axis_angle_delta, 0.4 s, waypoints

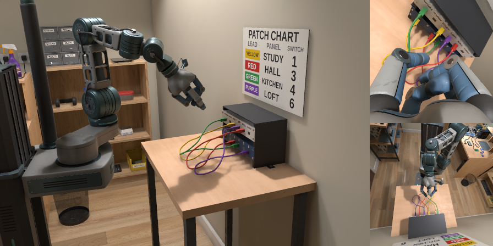R 508 1 1068, 61 7 -79, 12 -99 1, 17, tips 0 -18 157, -15 0 129, 0 18 158, 23 0 97. Base. Camera 234 -1149 1372, 18 94 -30, 98 -20 -4

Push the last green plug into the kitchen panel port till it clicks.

position: -0.9 -1.2 0.7; rotation: 0.01 1.00 0.04 0.2; gripper: 1.7; thumb: 0.0 -0.1 0.0; index: -0.3 0.0 -0.3; middle: 0.0 0.0 0.0; ring: 0.1 0.0 0.2
base: 0.0 0.0 0.0
